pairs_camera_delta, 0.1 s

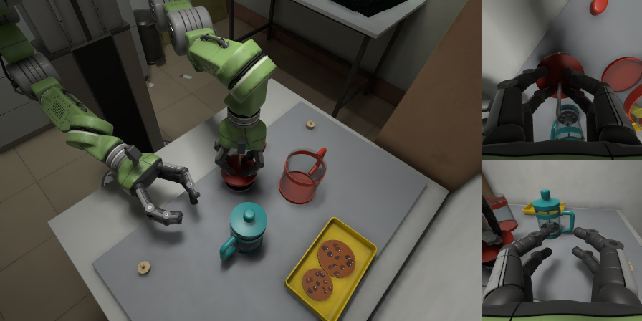R -114 92 563, 81 58 -9, -54 67 -51, 36, tips 18 -26 147, 18 26 147, -18 26 147, -18 -26 147. L 0 11 637, -3 59 80, 100 6 -1, 22, tips 18 9 146, 18 -29 146, -18 -19 146, -18 11 146. Base. Camera 600, 4 -59 -81

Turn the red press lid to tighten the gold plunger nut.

R: position x=+1 y=+1 z=+0 grip=-1 thumb thumb_x=+0 thumb_y=+0 thumb_z=+0 index index_x=+0 index_y=+0 index_z=+0 middle middle_x=+0 middle_y=+0 middle_z=+0 ring ring_x=+0 ring_y=+1 ring_z=+0 | L: position x=-1 y=+5 z=+11 rotation rx=-0.3 ry=+17.2 rz=+24.0 grip=-12 thumb thumb_x=+0 thumb_y=-4 thumb_z=-2 index index_x=+0 index_y=+10 index_z=-2 middle middle_x=+0 middle_y=+8 middle_z=-2 ring ring_x=+0 ring_y=-7 ring_z=-2 | base forward=+0 left=+0 turn_left=+0.0
